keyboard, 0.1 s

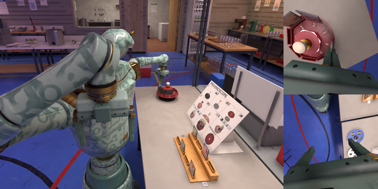R -86 295 353, 2 100 0, 99 -1 14, 110. L 171 595 1458, -9 99 -9, -76 0 65, 3. Base. Camera 715, 0 44 90, 100 0 0

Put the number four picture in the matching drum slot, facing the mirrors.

L> f2 x3
